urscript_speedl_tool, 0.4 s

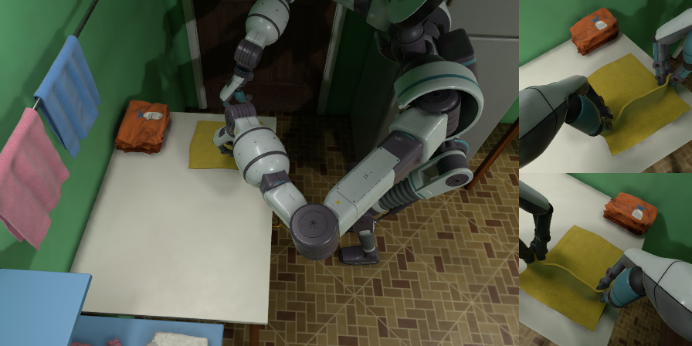R -61 1106 1093, 34 92 -18, -94 34 -4, 0, tips 20 48 154, 35 62 155, 4 59 154. L -66 1099 907, 38 91 13, 92 -36 -16, 0, tips 21 -45 154, 32 -62 155, 5 -59 153. Base. Camera 1963, 1 81 59, 100 -1 0

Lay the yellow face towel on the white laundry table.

speedl(in_tool([-0.015, 0.062, 0.050, 0.12, 0.01, 0.01]), a=5) # right
rq_move(255) # right
set_thumb([0.000, 0.000, 0.000]) # right
set_index([0.000, 0.000, 0.000]) # right
set_middle([0.000, 0.000, 0.000]) # right
speedl(in_tool([-0.015, -0.061, 0.051, -0.12, 0.01, -0.01]), a=5) # left
rq_move(255) # left
set_thumb([0.000, 0.000, 0.000]) # left
set_index([0.000, 0.000, 0.000]) # left
set_middle([0.000, 0.000, 0.000]) # left
set_base([0.000, 0.000, 0.000])
